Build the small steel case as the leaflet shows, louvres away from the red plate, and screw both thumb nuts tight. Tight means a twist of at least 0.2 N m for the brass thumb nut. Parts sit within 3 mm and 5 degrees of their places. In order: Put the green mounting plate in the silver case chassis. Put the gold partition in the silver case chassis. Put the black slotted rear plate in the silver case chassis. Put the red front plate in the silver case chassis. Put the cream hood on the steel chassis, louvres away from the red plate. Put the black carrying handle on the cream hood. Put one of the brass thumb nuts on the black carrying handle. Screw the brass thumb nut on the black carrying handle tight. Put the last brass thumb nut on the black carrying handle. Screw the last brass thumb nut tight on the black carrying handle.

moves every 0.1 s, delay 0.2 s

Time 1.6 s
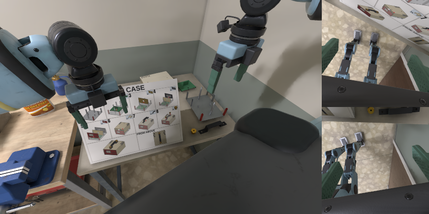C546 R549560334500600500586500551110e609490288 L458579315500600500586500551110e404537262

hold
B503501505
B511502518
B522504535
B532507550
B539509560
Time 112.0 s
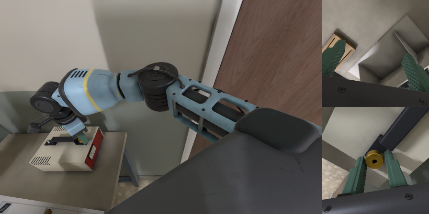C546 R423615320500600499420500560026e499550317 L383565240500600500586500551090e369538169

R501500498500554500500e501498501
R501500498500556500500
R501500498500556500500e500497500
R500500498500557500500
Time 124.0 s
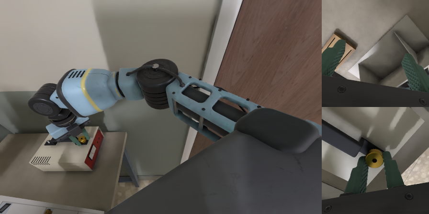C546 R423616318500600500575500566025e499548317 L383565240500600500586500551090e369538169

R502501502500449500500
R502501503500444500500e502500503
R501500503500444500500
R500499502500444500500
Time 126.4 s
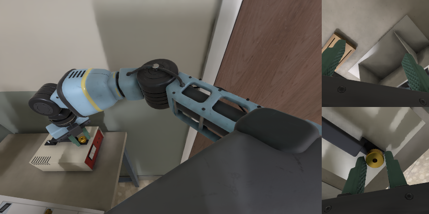C546 R423616319500600500557500582030e499548317 L383565240500600500586500551090e369538169

R500500502500444500500e499502499
R499500502501444500500
R498500502501444500500
R499501501500446499470e498502499
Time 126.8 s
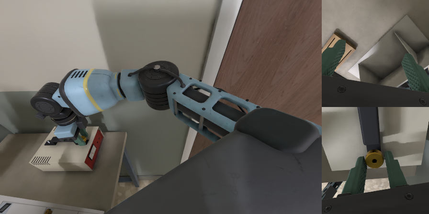C546 R423616320500600500475500597030e499549318 L383565240500600500586500551090e369538169

R499500501500473500500
R500500500500511500500
R501500499500537500500
R501500499500550500500e501496501
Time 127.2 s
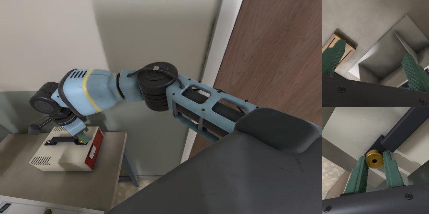C546 R423616320500600500420500560025e499550317 L383565240500600500586500551090e369538169

R501500498500555500500
R501500498500556500500
R500499498500556500500e500497500
R500499498500557500500
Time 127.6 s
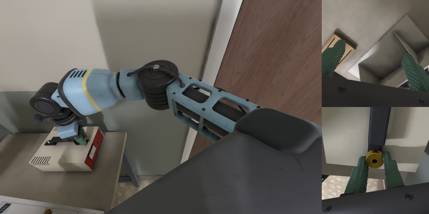C546 R423616319500600500476500597025e499549317 L383565240500600500586500551090e369538169

R499499498501558500500
R499499498501559500500e498496497
R499499498500546500500
R499499499500522500500
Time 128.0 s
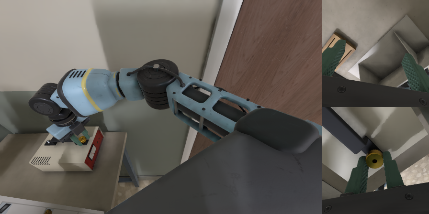C546 R423616318500600500558500582025e499548317 L383565240500600500586500551090e369537169

hold
hold
hold
hold
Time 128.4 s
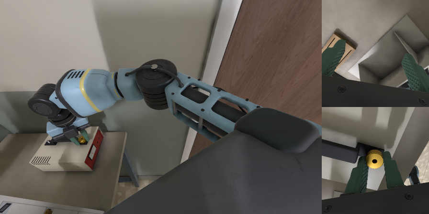C546 R423616318500600500586500551025e498548317 L383565240500600500586500551090e369538169

hold
R500498499
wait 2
R500498499500484500514
R501498500500466500505
R501499501500453500500e501499502
R502502503500446500500
R501501503500444500500
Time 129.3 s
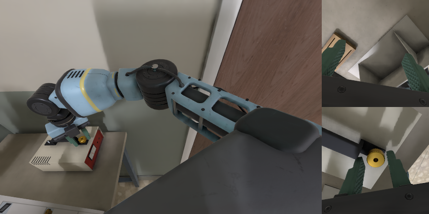C546 R423615318500600500571500571036e499548317 L383565241500600500586500551090e369538169

R501499503500444500500e500501500
R500500502500444500500
R499500502500444500500
R499502501500444499500e498502498
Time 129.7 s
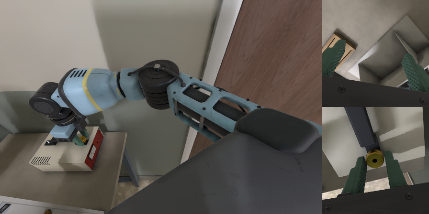C546 R423615319500600500496500600030e500549318 L383565240500600500586500551090e369537169

R498500502501446500470
R499499501501473500500
R500499500500511500500
R501499499500537500500e501497501
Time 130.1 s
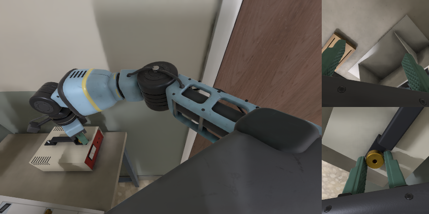C546 R423616320500600500430500571028e499550317 L383565240500600500586500551090e369538169

R501499499500550500500
R501499498500555500500
R501499498500556500500e501496500
R501499498500556500500
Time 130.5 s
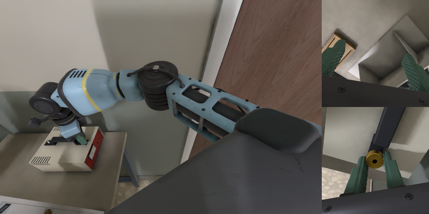C546 R423616319500600500456500590025e499549317 L383565240500600500586500551090e369537169

R500499497500557500500
R500499497501558500500e499496499
R499499497501559500500
R499499497500545500500
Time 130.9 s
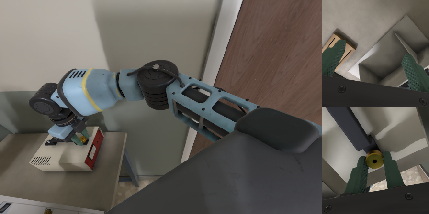C546 R423616319500600500538500592025e499549317 L383565240500600500586500551090e369538169

R499499498500522500500
hold
hold
R501499499500484500515
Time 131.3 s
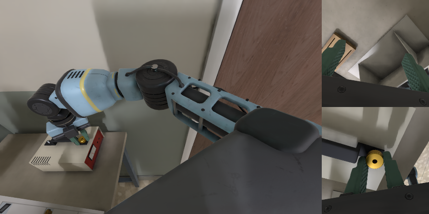C546 R423616318500600500586500552025e499548317 L383565240500600500586500551090e369538169

R501499499500466500505e502498502
R501500500499453500500
R501501502500445500500
R501500503500444500500e501500501
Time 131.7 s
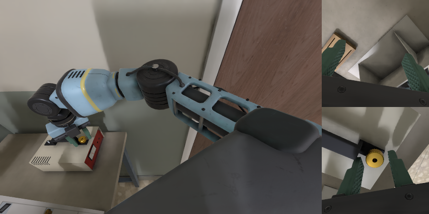C546 R423615318500600500571500570039e499548317 L383565240500600500586500551090e369538169

R501500503500444500500
R500500502500444500500
R500501502500444500500e499502499
R499500502501444500500
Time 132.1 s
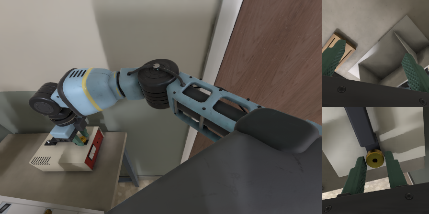C546 R423615319500600500496500600030e500548318 L383565240500600500586500551090e369537169

R498499502501445500470
R499501500500473499500
R500500499500511500500
R501500498500537500500e501496501
